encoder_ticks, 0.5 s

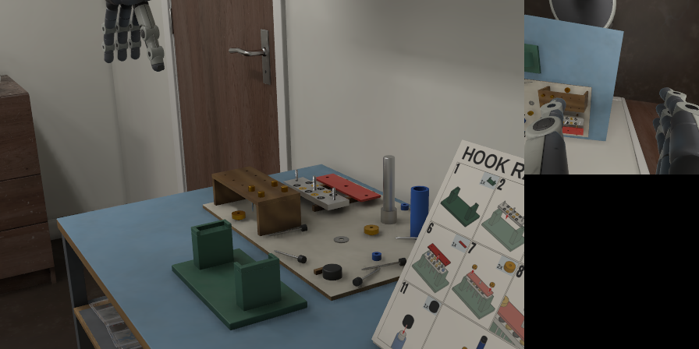R joints -24 24 8 89 -26 79 -80, 555 285 321, 0 0 -100, 0 100 0, 152, tips 0 -92 176, 30 90 178, 0 90 178, -30 90 178. Torso joints 774. Base. Camera -38 -1137 540, 50 81 -31, 84 -54 -5
1776,2324,2138,3063,1755,2946,1139,152,0,-92,176,30,90,178,0,90,178,-30,90,178,774,0,0,2048

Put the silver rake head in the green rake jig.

1774,2324,2138,3063,1753,2946,1142,152,0,-92,176,30,90,178,0,90,178,-30,90,178,774,0,0,2040
